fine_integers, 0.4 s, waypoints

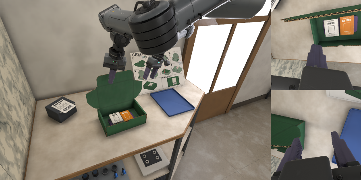R 282 -47 988, 30 14 -94, -63 -72 -31, 59. L 466 169 1076, 24 3 -97, -96 -17 -24, 0. Base. Camera 308 797 1449, 5 -83 -56, -100 -8 3
28157,-4743,98838,-26831,10380,-3304,5949,46582,16904,107572,-22618,18973,-2422,0,0,0,0

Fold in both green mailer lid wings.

27188,-3730,97355,-27406,9643,-3282,5949,49768,11679,110688,-23289,17507,-2421,0,-3,4,1
